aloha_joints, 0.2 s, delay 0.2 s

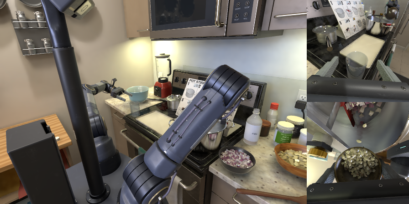R joints 3 38 11 86 29 70 52, 481 -27 175, -21 79 -58, -87 -42 -25, 97. L joints 69 58 45 33 14 104 -105, 474 555 151, 43 -82 -37, -89 -46 0, 97. Torso joints 570. Base. Camera -145 -499 585, 59 71 -37, 75 -65 -5
[1.211, 1.012, 0.793, 0.584, 0.239, 1.808, -1.828, 0.89, 0.054, 0.663, 0.187, 1.492, 0.512, 1.225, 0.904, 0.88, 0.570, 0.000, 0.000, 0.000]

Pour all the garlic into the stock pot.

[1.211, 1.012, 0.793, 0.584, 0.239, 1.809, -1.828, 0.89, 0.205, 0.768, 0.257, 1.449, 0.677, 1.358, 0.794, 0.79, 0.570, 0.000, 0.000, 0.000]
